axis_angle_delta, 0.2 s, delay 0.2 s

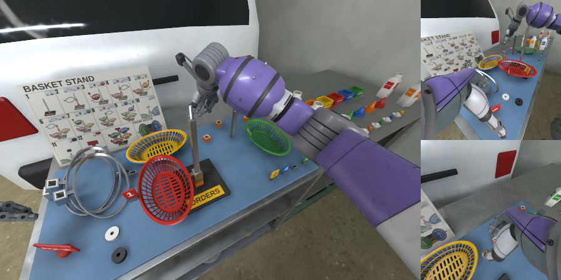R 658 -55 949, 3 47 -88, 74 -60 -30, 41, tips 15 19 124, 24 75 125, 6 75 125, -10 40 66. L 315 331 948, -17 -47 -87, -94 35 0, 96, tips 15 12 123, 21 -106 124, 4 -106 125, -13 -107 122. Base. Head -11 44. Camera 180 -16 1273, 71 -14 -69, -19 -98 0

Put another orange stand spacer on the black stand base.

right position: -0.1 -3.0 -4.2; rotation: -0.47 -0.26 -0.84 17.6; gripper: 4.0; thumb: 0.0 0.1 0.0; index: 0.0 0.0 0.0; ring: 0.0 -0.1 -0.1
left position: 0.0 0.0 0.0
base: 0.0 0.0 0.0
